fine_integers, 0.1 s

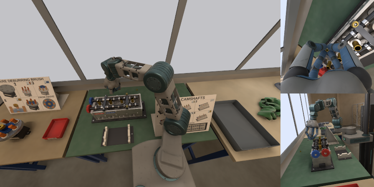R 543 314 212, 25 16 -96, -96 17 -22, 9, tips 0 -14 156, 13 0 157, 0 14 157, -14 0 157. Base. Head -6 49. Camera 18 155 743, 66 -7 -75, -10 -99 0
54326,31447,21231,-18520,21605,-593,875,0,-1373,15645,1334,0,15672,0,1402,15659,-1408,0,15669,0,0,0,-1014,8500

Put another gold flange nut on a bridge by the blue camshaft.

53769,34687,21193,-22050,19295,-684,0,0,-474,15172,-63,0,14887,0,11,14857,10,0,14885,2,1,1,-1042,8500
